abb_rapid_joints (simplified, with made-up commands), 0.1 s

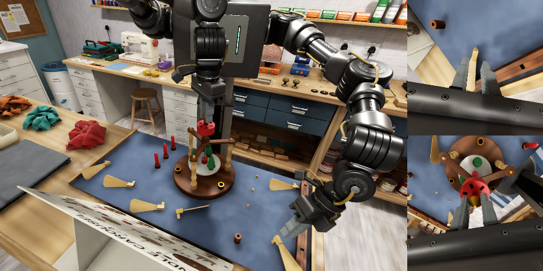R joints 115 1 -106 104 -69 21 66, 452 -5 265, 0 0 -100, -80 -60 0, 20. L joints 79 28 -95 51 -58 18 136, 679 246 69, 13 -42 -90, -30 85 -44, 22. Torso joints 827. Camera 990 40 587, -80 -8 -59, -12 99 3
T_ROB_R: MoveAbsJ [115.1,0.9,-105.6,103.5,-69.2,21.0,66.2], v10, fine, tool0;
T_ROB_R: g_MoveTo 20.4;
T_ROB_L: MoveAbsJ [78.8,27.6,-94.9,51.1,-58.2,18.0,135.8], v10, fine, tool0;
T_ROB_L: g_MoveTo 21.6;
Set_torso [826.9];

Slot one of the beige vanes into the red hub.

T_ROB_R: g_MoveTo 9.6;
T_ROB_L: MoveAbsJ [77.8,27.4,-94.5,51.1,-57.0,17.3,135.6], v40, fine, tool0;
